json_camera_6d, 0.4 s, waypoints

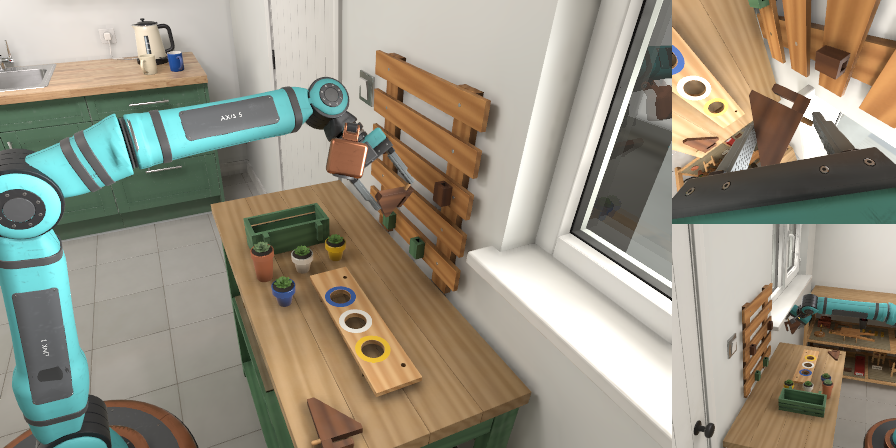R 114 -66 952, 62 78 11, 78 -63 0, 76. Base. Camera 767, 0 -84 -54
{"arm": {"position": [0.114, -0.066, 0.952], "rotation": [-0.071, -0.081, 0.994, 0.780, -0.626, 0.005], "gripper": 0.076}, "base": [0.000, 0.000, 0.000]}

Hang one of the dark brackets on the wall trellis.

{"arm": {"position": [0.173, -0.128, 0.964], "rotation": [0.418, 0.071, 0.906, 0.597, -0.773, -0.215], "gripper": 0.066}, "base": [0.000, 0.000, 0.000]}
